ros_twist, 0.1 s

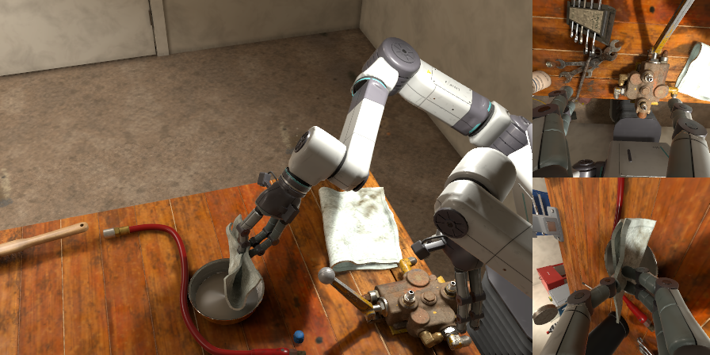R 832 -107 979, 62 14 -77, -75 -17 -64, 0, tips 0 -5 146, 12 8 146, -12 8 146. L 551 130 1063, 0 0 -100, 0 -100 0, 126, tips 0 75 145, 12 -74 147, -12 -74 147. Camera 994 623 1853, -20 -71 -68, -96 27 0

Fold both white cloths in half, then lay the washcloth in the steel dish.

right_twist: {linear: {x: 0.015, y: 0.050, z: 0.003}, angular: {x: 0.03, y: -0.01, z: 0.06}}
right_gripper: {position: 0.000}
right_thumb: {thumb_x: 0.000, thumb_y: 0.000, thumb_z: 0.000}
right_index: {index_x: 0.000, index_y: 0.000, index_z: 0.000}
right_middle: {middle_x: 0.000, middle_y: 0.000, middle_z: 0.000}
left_twist: {linear: {x: -0.005, y: 0.000, z: 0.002}, angular: {x: 0.00, y: 0.00, z: 0.00}}
left_gripper: {position: 0.126}
left_thumb: {thumb_x: 0.000, thumb_y: 0.000, thumb_z: 0.000}
left_index: {index_x: 0.000, index_y: 0.000, index_z: 0.000}
left_middle: {middle_x: 0.000, middle_y: 0.000, middle_z: 0.000}
